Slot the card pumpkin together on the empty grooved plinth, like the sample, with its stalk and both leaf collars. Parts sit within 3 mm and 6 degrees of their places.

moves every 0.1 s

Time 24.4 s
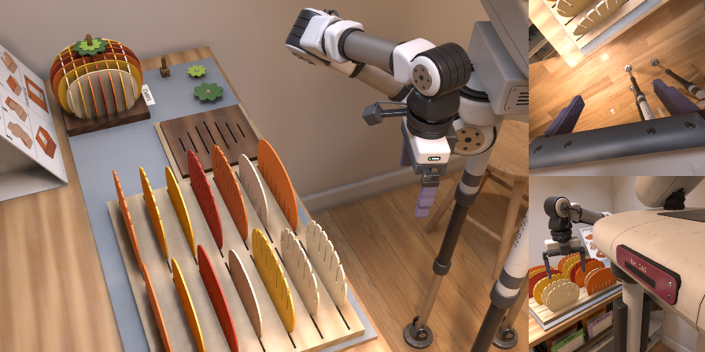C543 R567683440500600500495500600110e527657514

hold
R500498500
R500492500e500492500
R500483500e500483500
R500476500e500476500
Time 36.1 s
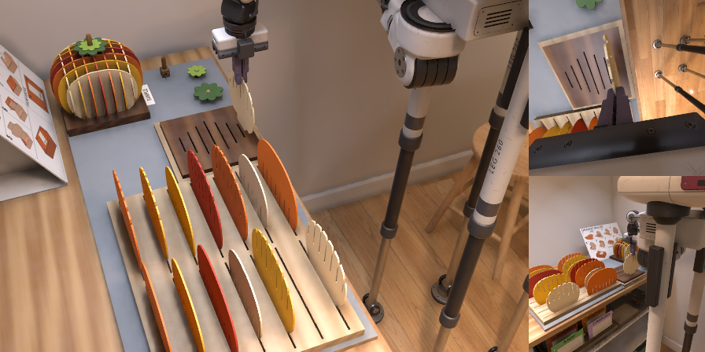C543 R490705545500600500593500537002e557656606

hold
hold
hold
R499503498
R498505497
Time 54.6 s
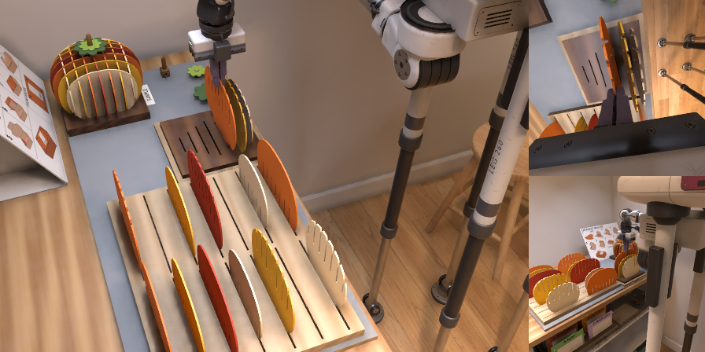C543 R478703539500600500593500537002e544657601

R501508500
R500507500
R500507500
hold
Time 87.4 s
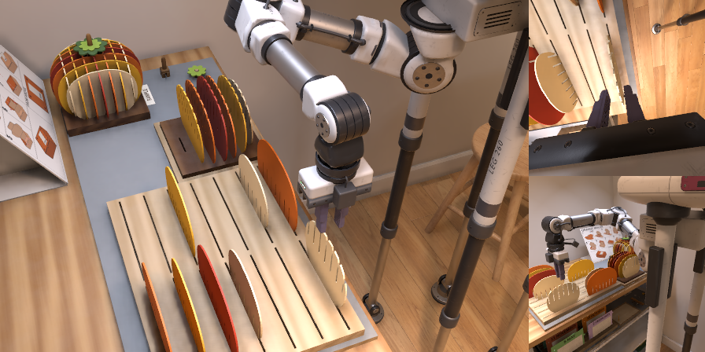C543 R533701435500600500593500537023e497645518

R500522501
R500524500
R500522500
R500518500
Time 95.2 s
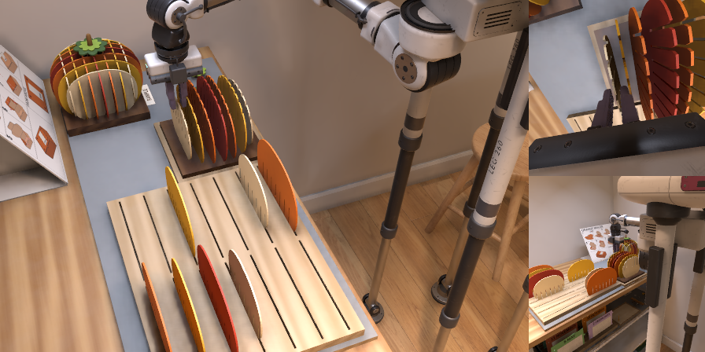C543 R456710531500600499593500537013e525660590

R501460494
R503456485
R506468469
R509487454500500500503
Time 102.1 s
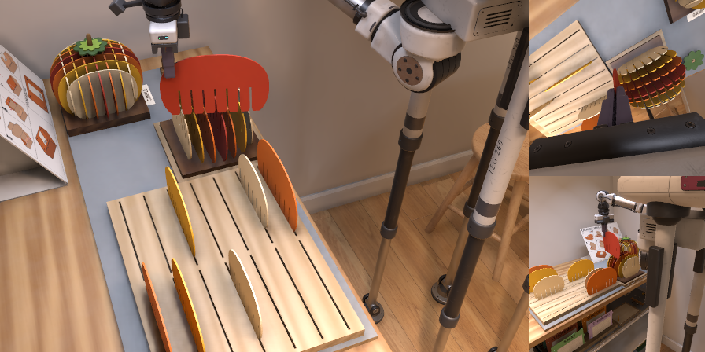C543 R457678514500600500487500599002e518644577

R491497541500481500500
R492498534500484500500
R494498525501487500500
R497499513501493500500
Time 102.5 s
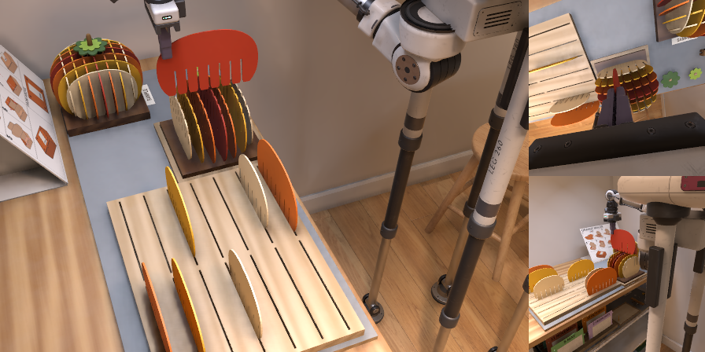C543 R453677528500600499465500593002e522645582

R499499505
hold
R500500500
hold
R500503500
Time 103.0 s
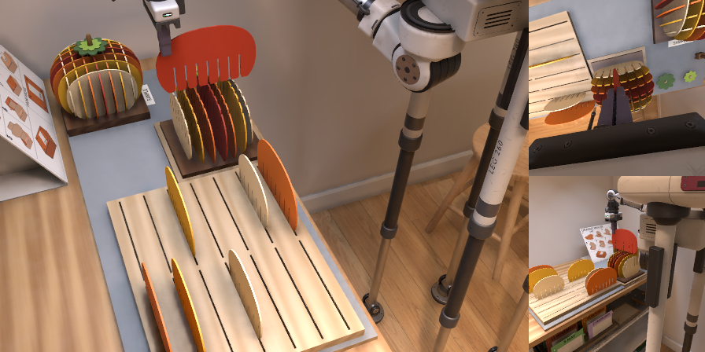C543 R453677529500600500463500593002e522645582

R500508500
R500514500
R500518500
R500524500
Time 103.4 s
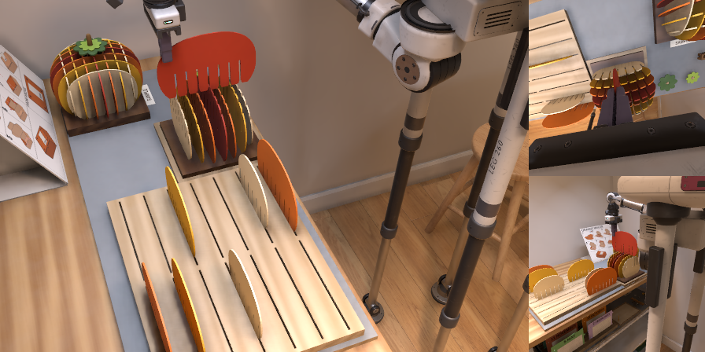C543 R453681529500600500463500593002e522648583

R500531500
R500536500
R500537500
R500537500
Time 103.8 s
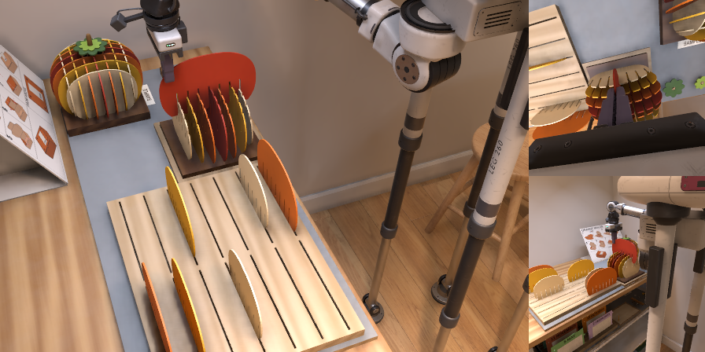C543 R453695529500600500463500593002e522654585

R500537500
R500536500
R500533500
R500527500
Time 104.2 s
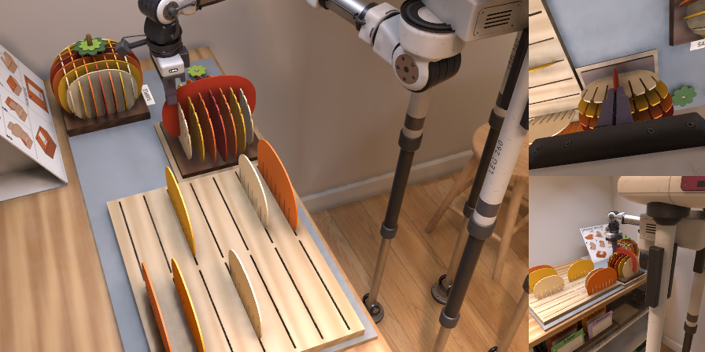C543 R453709529500600500463500593002e522661587

R500520500
R500512500
hold
hold
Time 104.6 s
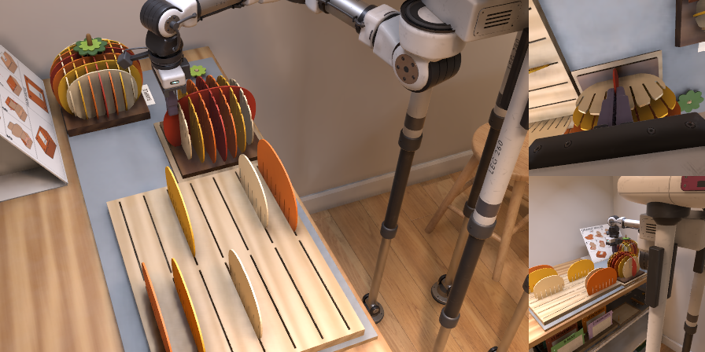C543 R453715529500600500463500593002e522664588

hold
R500501500500500500511
hold
hold
hold
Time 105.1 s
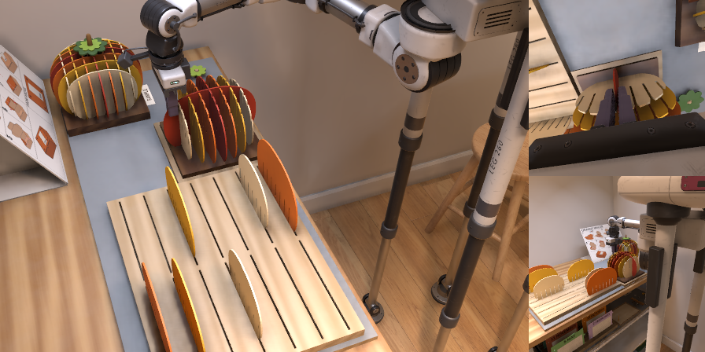C543 R453715529500600500463500593013e522664588

hold
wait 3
R501487499
R501472499500501500500
R504456497500505500500
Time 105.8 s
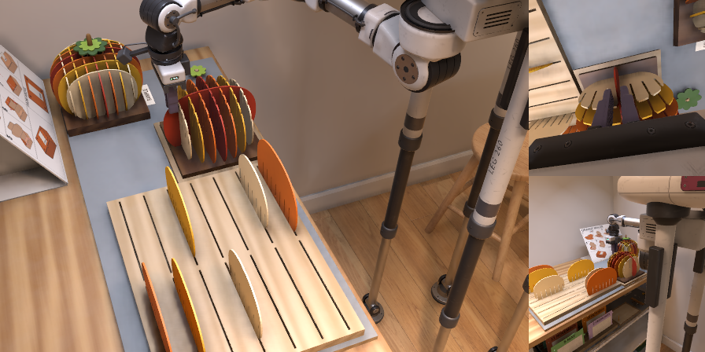C543 R453710529500600500463500593013e522662587

R507452495500509500500
R512461492500514500500
R515476489500518500503
R517492488500521500500
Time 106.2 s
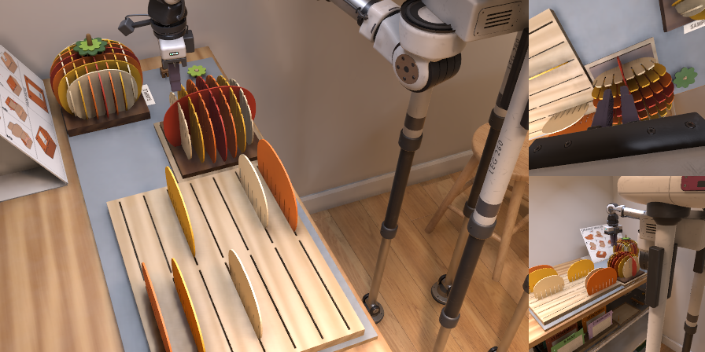C543 R457695526500600500480500598013e523653586

R516500488500521500500
R516505489500521500500
R517506488500520499505
R517506488500520500500
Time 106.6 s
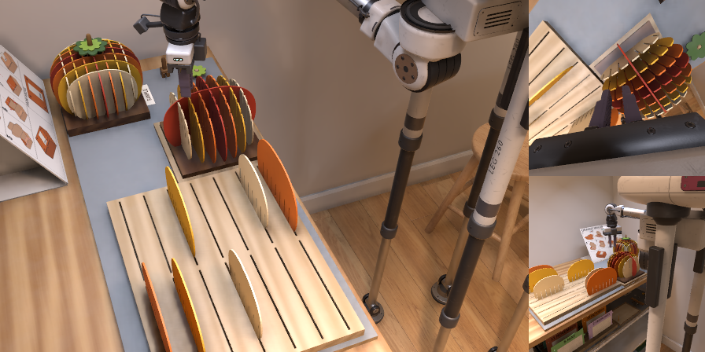C543 R464696522500600500509500600018e525652587

R517506487500520500500
R517505488500521500500
R517505488499521500500
R517505488499521500500
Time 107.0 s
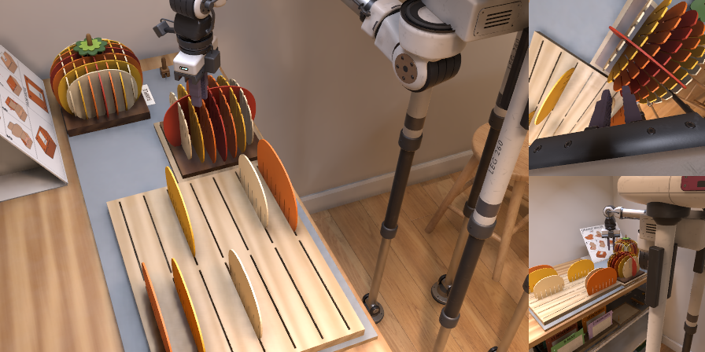C543 R471698517500600500537500593018e527650588

R517506488500521500503
R517506488500520500500e503491499
R517506488500520500500e503490499
R517505488499521500500
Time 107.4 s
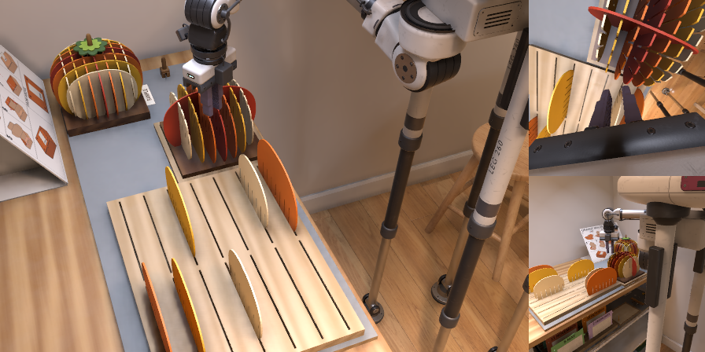C543 R478701512500600500561500579020e528647588

R517505487499521499500
R516506488500520499500
R516506488500520500500
R517507488500520500500
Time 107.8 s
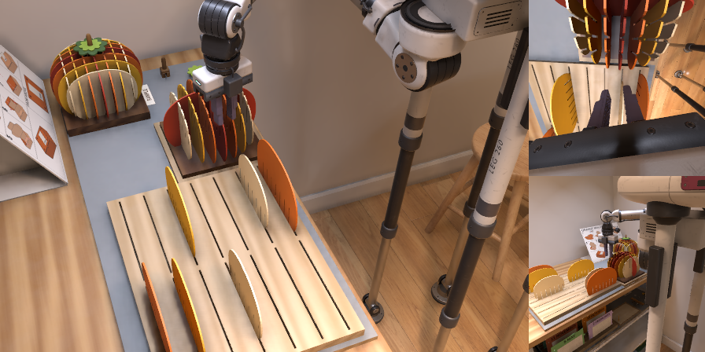C543 R485703508500600500581500559021e528644587

R517509488499520500503e498502499
R513512490500516500500e494514501
R509514493500511500500e494515501
R504510497500506500500
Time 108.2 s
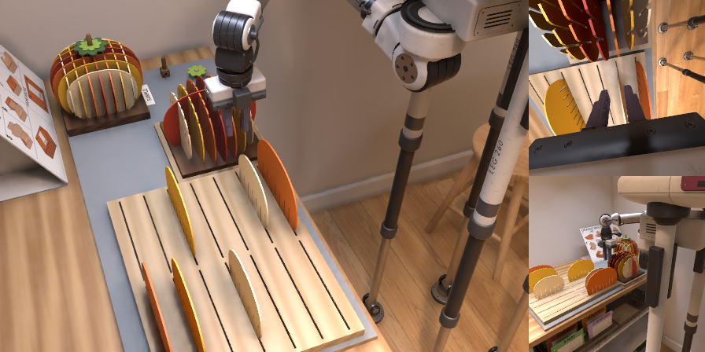C543 R490708504500600500592500539024e527647587

hold
hold
hold
hold
hold
